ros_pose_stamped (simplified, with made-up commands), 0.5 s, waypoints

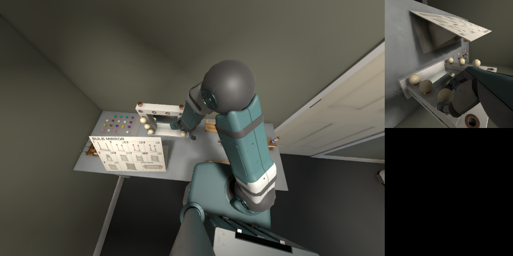R 387 346 242, 66 -10 -75, -21 93 -30, 30, tips 17 23 124, 21 68 125, 4 68 125. Base. Head 12 62. Camera 4 187 950, 46 10 -88, 22 -98 0
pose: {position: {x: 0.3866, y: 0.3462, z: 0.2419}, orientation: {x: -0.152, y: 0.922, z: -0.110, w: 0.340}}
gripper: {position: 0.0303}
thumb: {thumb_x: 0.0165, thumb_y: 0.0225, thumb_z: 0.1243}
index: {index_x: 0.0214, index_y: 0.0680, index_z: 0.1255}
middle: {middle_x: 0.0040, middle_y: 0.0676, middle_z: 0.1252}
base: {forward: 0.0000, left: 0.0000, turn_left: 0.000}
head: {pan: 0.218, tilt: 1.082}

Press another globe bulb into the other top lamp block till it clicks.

pose: {position: {x: 0.3867, y: 0.3461, z: 0.2419}, orientation: {x: -0.154, y: 0.921, z: -0.109, w: 0.340}}
gripper: {position: 0.0348}
thumb: {thumb_x: 0.0159, thumb_y: 0.0187, thumb_z: 0.1246}
index: {index_x: 0.0210, index_y: 0.0711, index_z: 0.1254}
middle: {middle_x: 0.0041, middle_y: 0.0710, middle_z: 0.1255}
base: {forward: -0.0002, left: 0.0000, turn_left: 0.001}
